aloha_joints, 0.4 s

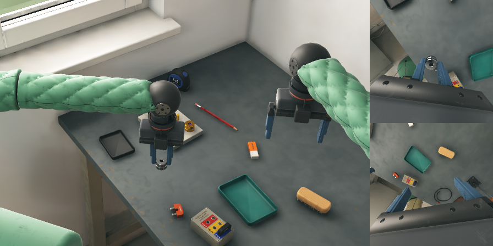R joints -8 121 19 110 122 -88 26, 616 -511 1125, 0 0 -100, 0 -100 0, 110. L joints 102 11 -93 97 101 -88 86, 680 -195 941, -1 0 -100, 0 -100 0, 29. Torso joints 510. Camera -441 -291 2103, 74 3 -68, 7 -100 4
[1.776, 0.184, -1.624, 1.686, 1.769, -1.528, 1.498, 0.27, -0.141, 2.111, 0.328, 1.915, 2.121, -1.527, 0.462, 1.00, 0.510]

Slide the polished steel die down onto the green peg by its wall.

[1.763, 0.120, -1.641, 1.432, 1.760, -1.544, 1.308, 0.00, -0.138, 2.109, 0.327, 1.918, 2.120, -1.528, 0.463, 1.00, 0.510]
